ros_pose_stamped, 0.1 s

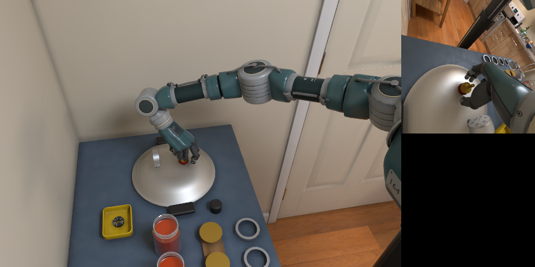R 500 -426 84, 1 1 -100, -79 61 0, 47, tips 15 16 124, 24 77 125, 6 78 125, -10 40 66, -21 39 59. Base. Camera 584 342 944, -13 -70 -70, -98 18 0
pose: {position: {x: 0.5003, y: -0.4261, z: 0.0840}, orientation: {x: -0.439, y: 0.899, z: 0.001, w: 0.005}}
gripper: {position: 0.0465}
thumb: {thumb_x: 0.0147, thumb_y: 0.0158, thumb_z: 0.1240}
index: {index_x: 0.0240, index_y: 0.0769, index_z: 0.1252}
middle: {middle_x: 0.0065, middle_y: 0.0777, middle_z: 0.1253}
ring: {ring_x: -0.0097, ring_y: 0.0402, ring_z: 0.0660}
little: {little_x: -0.0210, little_y: 0.0392, little_z: 0.0591}
base: {forward: 0.0000, left: 0.0000, turn_left: 0.000}

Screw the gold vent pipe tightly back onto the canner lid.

pose: {position: {x: 0.5004, y: -0.4260, z: 0.0839}, orientation: {x: -0.439, y: 0.899, z: 0.001, w: 0.005}}
gripper: {position: 0.0299}
thumb: {thumb_x: 0.0147, thumb_y: 0.0258, thumb_z: 0.1240}
index: {index_x: 0.0240, index_y: 0.0667, index_z: 0.1252}
middle: {middle_x: 0.0065, middle_y: 0.0674, middle_z: 0.1253}
ring: {ring_x: -0.0098, ring_y: 0.0404, ring_z: 0.0662}
little: {little_x: -0.0215, little_y: 0.0393, little_z: 0.0586}
